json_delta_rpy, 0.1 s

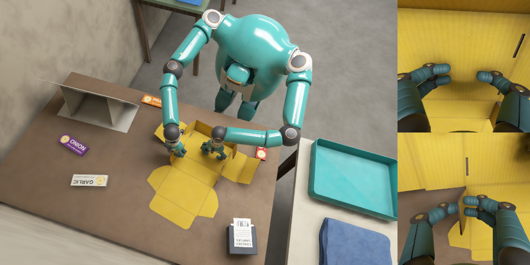R 592 -67 47, -5 0 -100, -10 99 1, 1, tips 0 -12 130, 12 7 131, -12 7 131. L 475 93 0, 4 1 -100, -8 100 0, 42, tips 0 30 128, 12 -29 128, -12 -29 129. Base. Camera 948 247 1146, -42 -22 -88, -56 83 5

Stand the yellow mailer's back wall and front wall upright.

{"right": {"position": {"x": -0.5, "y": 0.9, "z": 0.5}, "grip": 0.00, "thumb": {"thumb_x": 0.0, "thumb_y": 0.4, "thumb_z": -2.2}, "index": {"index_x": 0.0, "index_y": -0.9, "index_z": -1.3}, "middle": {"middle_x": 0.0, "middle_y": -0.3, "middle_z": -1.7}}, "left": {"grip": 0.36}}
